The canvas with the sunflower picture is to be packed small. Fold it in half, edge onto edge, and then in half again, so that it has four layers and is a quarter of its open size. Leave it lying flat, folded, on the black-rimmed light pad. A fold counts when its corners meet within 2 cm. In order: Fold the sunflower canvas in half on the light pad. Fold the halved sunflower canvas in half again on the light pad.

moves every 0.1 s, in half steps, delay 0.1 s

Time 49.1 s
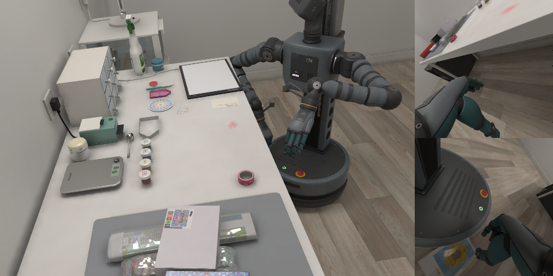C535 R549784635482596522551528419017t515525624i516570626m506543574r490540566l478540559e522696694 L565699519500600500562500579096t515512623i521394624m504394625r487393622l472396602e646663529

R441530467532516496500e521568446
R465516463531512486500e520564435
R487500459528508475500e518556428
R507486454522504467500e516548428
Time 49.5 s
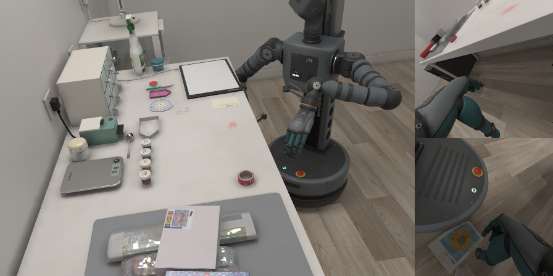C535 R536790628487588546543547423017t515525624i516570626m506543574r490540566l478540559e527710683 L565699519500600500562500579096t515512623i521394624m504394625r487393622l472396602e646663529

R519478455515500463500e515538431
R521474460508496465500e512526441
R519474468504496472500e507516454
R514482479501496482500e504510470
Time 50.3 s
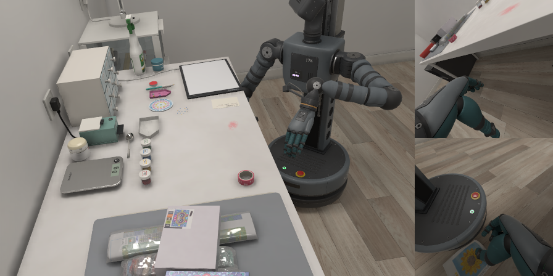C535 R542783616516580558560539430017t515525624i516570626m506543574r490540566l478540559e531720664 L565699519500600500562500579096t515512623i521394624m504394625r487393622l472396602e646663529

hold
R499506502e501506498 L501506502e500506500
R499516502e501516498 L501516502e500516500
R502524501e499526498 L502524501e500526500
R502532501e499534498 L500532500e498534499
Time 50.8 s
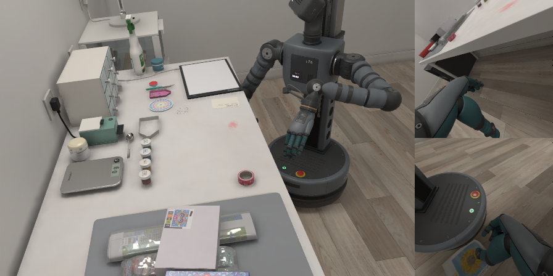C535 R542786616516580558560539430017t515525624i516570626m506543574r490540566l478540559e531721664 L565702519500600500562500579096t515512623i521394624m504394625r487393622l472396602e646665529

R500540500500500500500e501540496 L500538500e498540499
R500548500e502542494 L499546502e500544500
R500548500e502542494 L501548502e500544500
R499542502e501540498 L502544501e500542500
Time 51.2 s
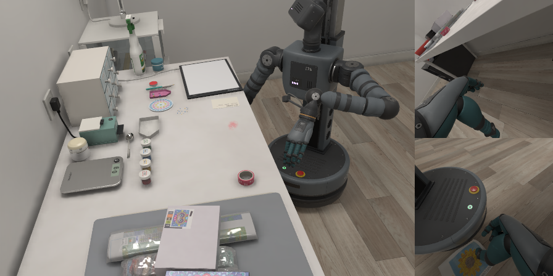C535 R542796616516580558560539430017t515525624i516570626m506543574r490540566l478540559e532730664 L565711519500600500562500579096t515512623i521394624m504394625r487393622l472396602e646673529

R500538500e498540499 L502538501e500540500
R502542501e499542498 L502540501e500542500
R502544501e501542498 L499542502e498544499
R499538502e501540498 L499538502e498542499
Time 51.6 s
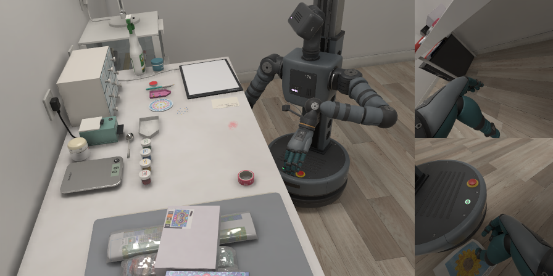C535 R542805616516580558560539430017t515525624i516570626m506543574r490540566l478540559e532739664 L565721519500600500562500579096t515512623i521394624m504394625r487393622l472396602e647682529

R499534502e500538500 L500536500e498538499
R500538500e501538498 L502538501e500538500
R500540500e499538498 L502538501e500540500
R500538500e499540498 L499536502e498540499
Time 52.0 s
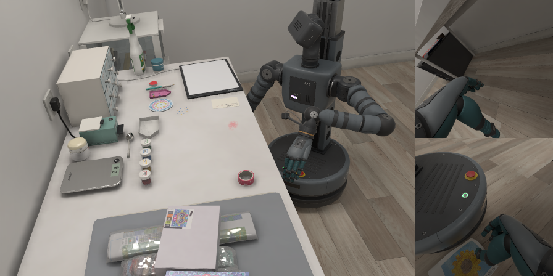C535 R542814616516580558560539430017t515525624i516570626m506543574r490540566l478540559e532748664 L565730519500600500562500579096t515512623i521394624m504394625r487393622l472396602e646691529

R500538500e501542498 L499538502e498540499
R502538501e500540500 L502538501e500540500
R502538501e501540498 L502540501e500540500
R500538500e501540498 L499538502e498540499
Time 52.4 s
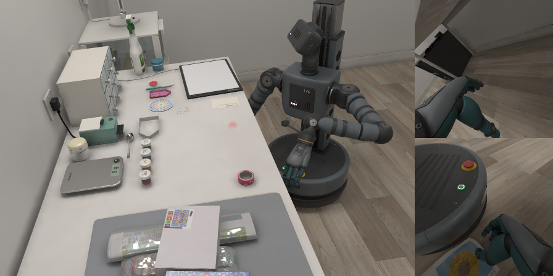C535 R542823616516580558560539430017t515525624i516570626m506543574r490540566l478540559e532757664 L565738519500600500562500579096t515512623i521394624m504394625r487393622l472396602e646700529

R500538500e499540498 L499536502e498540499
R500540500e499540498 L500538500e500540500
R500540500e500540500 L502540501e500540500
R500538500e500540500 L502540501e500542500
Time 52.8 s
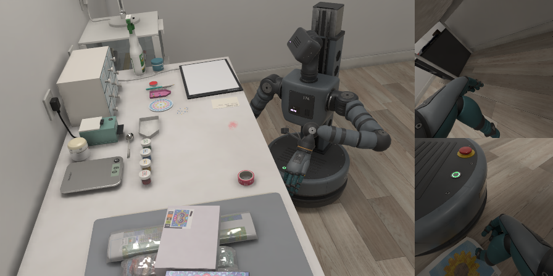C535 R542832616516580558560539430017t515525624i516570626m506543574r490540566l478540559e532765664 L565747519500600500562500579096t515512623i521394624m504394625r487393622l472396602e646709529

R499540502e501540498 L500538500e500542500
R499540502e501540498 L500538500e498540499
R500538500e501540498 L499538502e498540499
R500534500e498538499 L499534502e498538499
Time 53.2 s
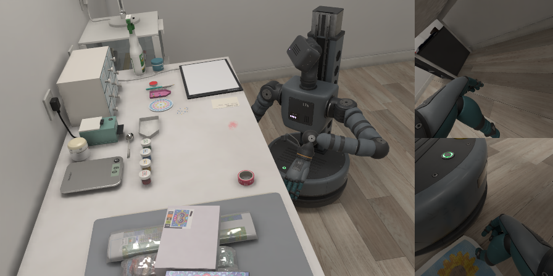C535 R542841616516580558560539430017t515525624i516570626m506543574r490540566l478540559e532774664 L565756519500600500562500579096t515512623i521394624m504394625r487393622l472396602e646718529

R500526500e498536501 L501526502e498534499
R500518500e498528501 L502518501e500524500
Re498514499 L500508500
hold
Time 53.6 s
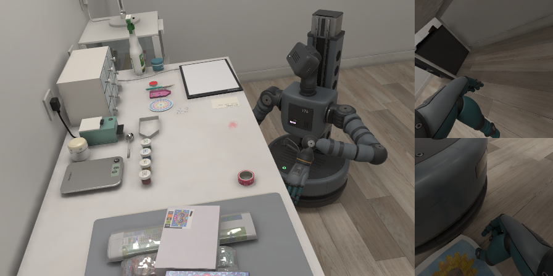C535 R542846616516580558560539430017t515525624i516570626m506543574r490540566l478540559e531782664 L565761519500600500562500579096t515512623i521394624m504394625r487393622l472396602e646725529

hold
hold
R510526509501500498500t500501500i499499500
R518548517501502498500t501504499i500496499
R514540525t501508498i501492498m500500498r500500498l500500499
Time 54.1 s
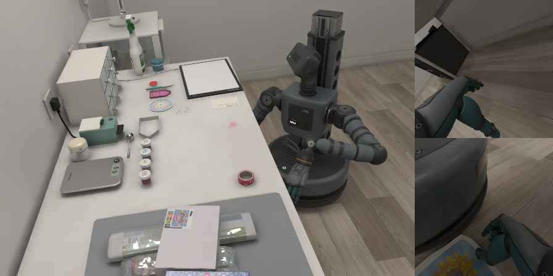C535 R542848616517580558560539430017t515525624i515570626m506543574r490540566l478540559e532783664 L565761519500600500562500579096t515512623i521394624m504394625r487393622l472396602e646725529

R506522531t501500500i500499500m500500501r500499500l500500501
R502514530t500502500i500498500m500500499r500500499l501500500
R501510525t499497501i499502501m500500501r500500501l501500501
R500508521t500499500
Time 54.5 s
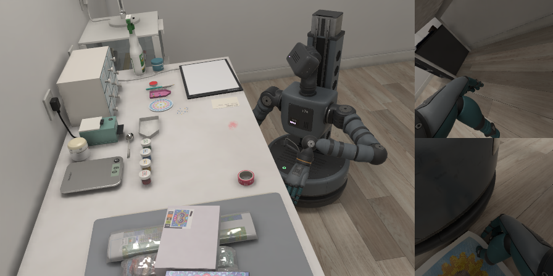C535 R544854622517579558559539430011t516528624i516566625m506543574r490540565l478539559e534783668 L565762519500600500562500579096t515512623i521394624m504394625r487393622l472396602e646725529

R500506515t500504499i500495499m500500499r500500499l500500499
Rt500504500i500496500m500500501r500500501l500499500
R501502498t500503501i500496500
R501500496t500501501i500498501r500500501l500500501
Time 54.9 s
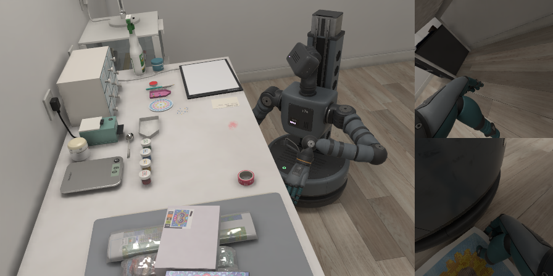C535 R544855626517580558559539430007t515531623i515563625m506543573r490540565l479539559e534782670 L565762519500600500562500579096t515512623i521394624m504394625r487393622l472396602e646725529

R503500497t500503500i500496500
R503500497t500504500i501495500
R501500496t500504500i501495500
R501500496t500504500i501495500
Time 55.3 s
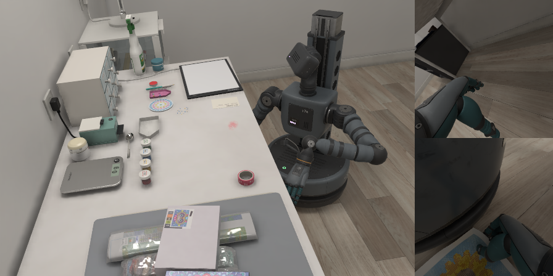C535 R545856625517580558559539429002t515533624i516559625m506543574r490540566l479539560e534783670 L565762519500600500562500579096t515512623i521394624m504394625r487393622l472396602e646725529

Rt499504500i500495500
Rt499504500i500495500
Rt500504500i501495499
R498492499t500505500i501494499
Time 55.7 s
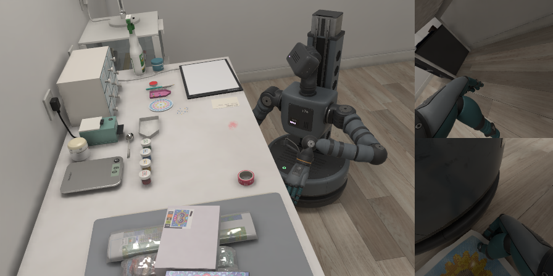C535 R545856624517579558559539430000t515538624i516554626m506543574r490540566l479539560e534783669 L565762519500600500562500579096t515512623i521394624m504394625r487393622l472396602e646725529

R494482498t500506500i501494498
R488470499t500507500
R482460497i500498499
R478450496t501508497i501493498m500500499r500500499l500500499
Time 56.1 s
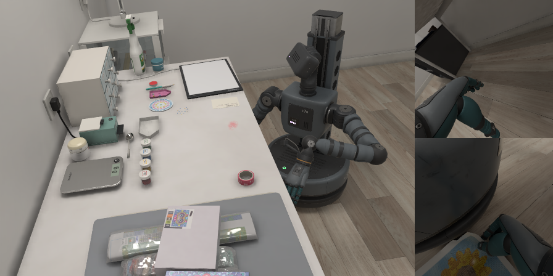C535 R544852624517580558560539430000t514539626i517553626m506543574r490540566l479539560e533782670 L565762519500600500562500579096t515512623i521394624m504394625r487393622l472396602e646725529

R480446498t502513495i502487495m500500497r500500497l500500497
R488466499t502516494i503483494l501500497
R496488499m500500497r500500497
Rm500500497r500500497l501501498
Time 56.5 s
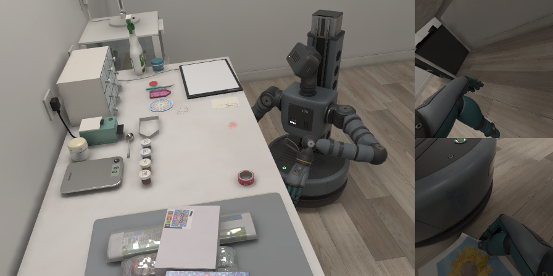C535 R540842623517580558559538429000t514540625i516553626m506543572r490540564l479539557e529779672 L565762519500600500562500579096t515512623i521394624m504394625r487393622l472396602e646725529

Rm500500497r500500497l501500498
Rm500500497r500500497l500500498
Rm500500497r500500497l500500498
Rm500500497l500500498
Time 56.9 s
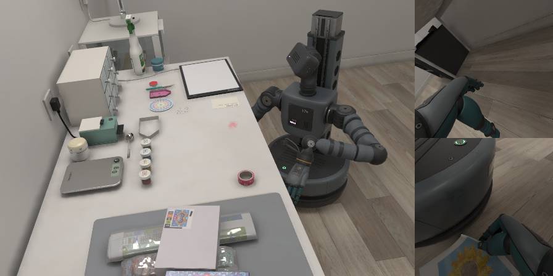C535 R540842623517580558559539429000t514540626i517552626m506543569r490540561l479540555e529779672 L565762519500600500562500579096t515512623i521394624m504394625r487393622l472396602e646725529

R501500498m500500497r500501497l500501498
Rm500500497l500501498
Rm500501498
Rm500501498r499501499l500501499
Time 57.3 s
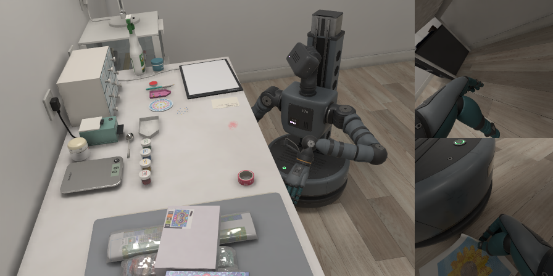C535 R540842623517580558559539429000t514540626i517552626m506543565r490541558l479541552e529779672 L565762519500600500562500579096t515512623i521394624m504394625r487393622l472396602e646725529

R500500500m500501499l500501499
Rm500501499r500501499
Rr500502499
hold
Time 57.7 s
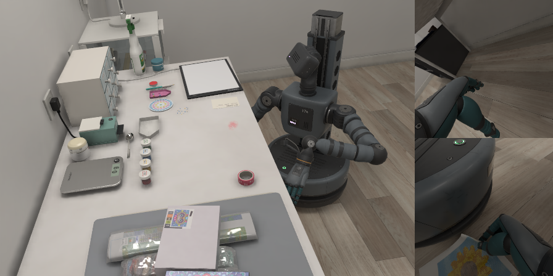C535 R540842623517580558559539429000t514540626i517552626m506545563r490542556l478542551e529779672 L565762519500600500562500579096t515512623i521394624m504394625r487393622l472396602e646725529

R500498500 L502498501
R500492500e502492499 L502490501e500492500
R500482500e502482499 L499480502e500482500
R500472500e501472498 L499472502e498472499
R500464500e501464498 L500466500e500466500
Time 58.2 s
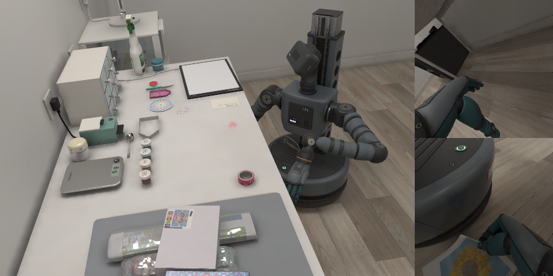C535 R540839623517580558559539429000t514540626i517552626m506545563r490543556l478542551e529777672 L565759519500600500562500579096t515512623i521394624m504394625r487393622l472396602e646723529

R500456500e500458500 L500456500e500458500
R502450501e498456501 L502450501e498456499
R501450502e498458501 L502448501e498456499
R499456502e500460500 L500454500e498458499
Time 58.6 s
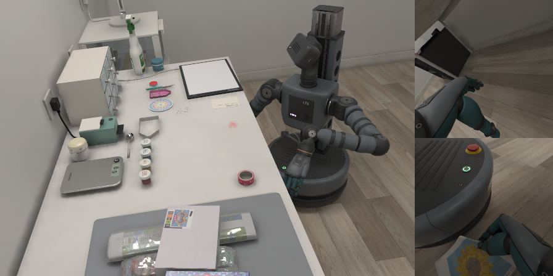C535 R540829623517580558559539429000t514540626i517552626m506545563r490543556l478542551e529768672 L565748519500600500562500579096t515512623i521394624m504394625r487393622l472396602e646714529

R498460499e501460498 L499460502e498460499
R500456500e499458498 L499458502e500460500
R500460500e499460498 L502460501e500460500
R500460500e501462498 L502458501e500460500
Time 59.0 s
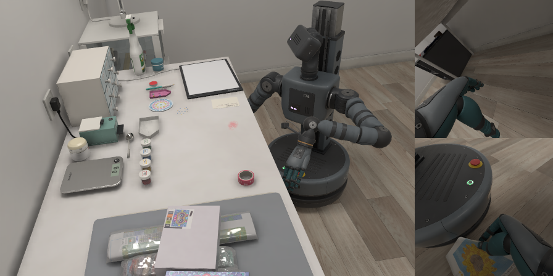C535 R540819623517580558559539429000t514540626i517552626m506545563r490543556l478542551e529759672 L565739519500600500562500579096t515512623i521394624m504394625r487393622l472396602e646705529

R500462500e501462498 L500460500e500462500
R500458500e500460500 L500458500e498462499
R500460500e501460498 L502460501e500462500
R500460500e501460498 L501458502e500460500
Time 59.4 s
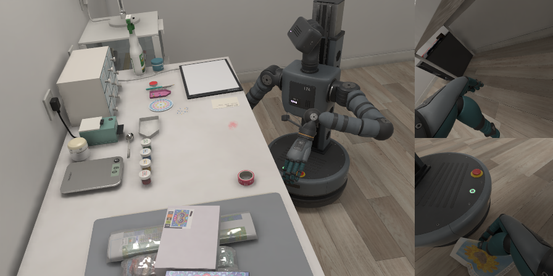C535 R540810623517580558559539429000t514540626i517552626m506545563r490543556l478542551e529750672 L565730519500600500562500579096t515512623i521394624m504394625r487393622l472396602e646696529

R502462501e501460498 L499460502e500460500
R502460501e498460499 L500460500e498460499
R499462502e499462498 L502462501e500462500
R500460500e501462498 L502460501e500462500
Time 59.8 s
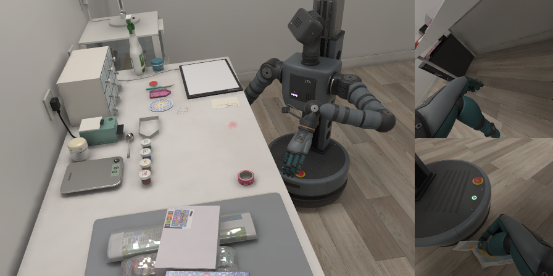C535 R540801623517580558559539430000t514540626i517552626m506545563r490543556l478542551e529741672 L565721519500600500562500579096t515512623i521394624m504394625r487393622l472396602e646687529

R500460500e501462498 L500460500e500462500
R500462500e501462498 L499462502e498462499
R500460500e501460498 L501460502e498462499
R502458501e499458498 L502458501e500460500
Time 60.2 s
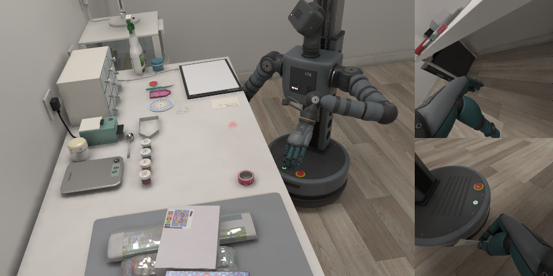C535 R540793623517580558559539429000t514540626i517552626m506545563r490543556l478542551e529732672 L565712519500600500562500579096t515512623i521394624m504394625r487393622l472396602e646678529

R502458501e499458498 L502458501e500460500
R499458502e501460498 L500458500e500460500
R499462502e501462498 L499462502e500460500
R500470500e501464496 L501470502e500464500
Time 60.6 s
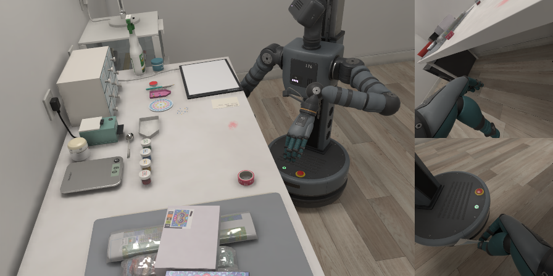C535 R539783623517580558559539429000t514540626i517552626m506545563r490543556l478542551e529723672 L565703519500600500562500579096t515512623i521394624m504394625r487393622l472396602e646669529

R500480500e502470494 L502478501e500474500
R502488501e501484496 L502488501e500486500
hold
hold
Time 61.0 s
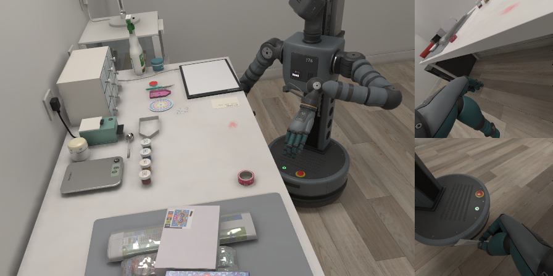C535 R540780623517580558559539429000t514540626i517552626m506545563r490543556l478542551e529717672 L565699519500600500562500579096t515512623i521394624m504394625r487393622l472396602e646663529

hold
hold
hold
hold
